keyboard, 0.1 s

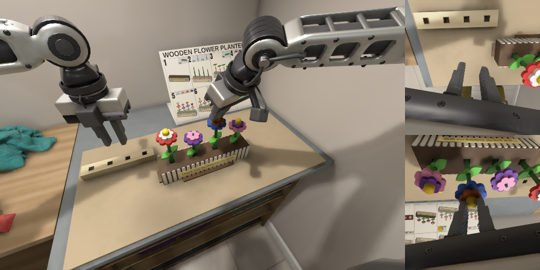R 40 262 352, -26 90 34, -80 0 -60, 17. L -210 275 270, 0 100 0, 99 0 13, 26. Base. Head -13 44. Camera 1286, 0 69 72, 100 0 0

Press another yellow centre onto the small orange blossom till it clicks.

R> x17
